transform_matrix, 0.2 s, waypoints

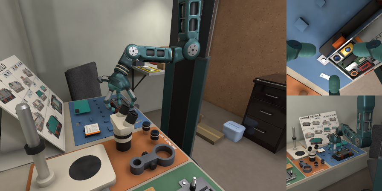R 301 -171 854, 0 0 -100, -96 27 0, 60, tips 0 -38 145, 33 19 146, -33 19 146. Base. Camera 769 213 1160, -80 -46 -38, -50 86 2
matrix: -0.269 -0.963 -0.002 0.301 -0.963 0.269 0.000 -0.171 0.001 0.002 -1.000 0.854; gripper: 0.060; thumb: 0.000 -0.038 0.145; index: 0.033 0.019 0.146; middle: -0.033 0.019 0.146
base: 0.000 0.000 0.000

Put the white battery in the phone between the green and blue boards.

matrix: -0.114 -0.994 -0.003 0.336 -0.994 0.114 -0.002 -0.178 0.002 0.003 -1.000 0.854; gripper: 0.082; thumb: 0.000 -0.049 0.153; index: 0.042 0.024 0.153; middle: -0.042 0.024 0.153
